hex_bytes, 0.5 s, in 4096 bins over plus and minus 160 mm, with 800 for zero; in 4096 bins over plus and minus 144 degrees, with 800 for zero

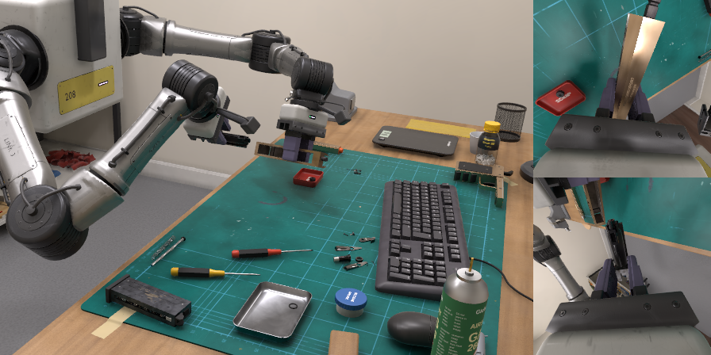R -77 389 1155, 24 70 68, -24 72 -66, 20. L 85 456 1219, -15 92 -36, -79 -33 -51, 22. Base. Camera 554, 2 38 92, 100 -5 0

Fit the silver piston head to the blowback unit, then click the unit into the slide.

8037FE9657FA7FF805E7A7ECAD18E06F585F65EE6A800800800
